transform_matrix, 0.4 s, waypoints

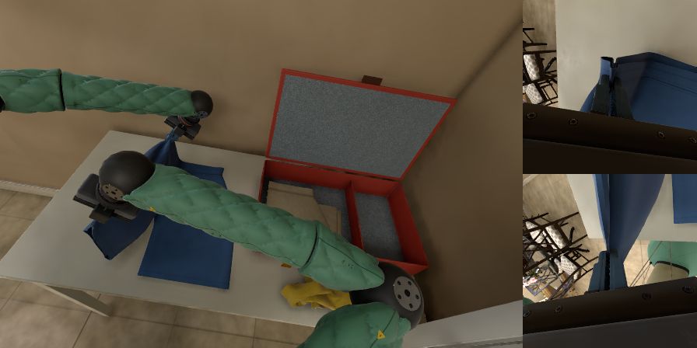R 529 73 283, -11 56 -82, 15 -81 -57, 3. L 922 148 165, -11 56 -82, 15 -81 -57, 5. Base. Camera 357 -304 799, 64 10 -76, 30 -95 12
right matrix: 0.983 0.149 -0.109 0.529 0.184 -0.805 0.563 0.073 -0.003 -0.574 -0.819 0.283; gripper: 0.003
left matrix: 0.983 0.149 -0.110 0.922 0.185 -0.806 0.562 0.148 -0.005 -0.573 -0.820 0.165; gripper: 0.005
base: 0.000 0.000 0.000

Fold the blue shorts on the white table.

right matrix: 0.983 0.149 -0.109 0.528 0.185 -0.804 0.565 0.073 -0.003 -0.576 -0.818 0.284; gripper: 0.006
left matrix: 0.983 0.150 -0.109 0.922 0.185 -0.805 0.564 0.148 -0.003 -0.574 -0.819 0.166; gripper: 0.000
